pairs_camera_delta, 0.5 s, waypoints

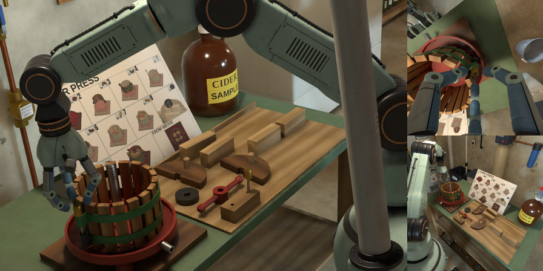R -252 123 1276, 13 89 44, -98 6 18, 32, tips 0 -24 147, 21 12 146, -21 12 147. Base. Camera 865, -8 -88 -46

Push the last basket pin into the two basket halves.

position x=+76 y=-28 z=-6 rotation rx=+1.6 ry=+9.2 rz=+5.3 grip=-2 thumb thumb_x=+0 thumb_y=+0 thumb_z=+0 index index_x=-1 index_y=+0 index_z=+0 middle middle_x=+1 middle_y=+0 middle_z=+0 | base forward=+0 left=+0 turn_left=+0.0
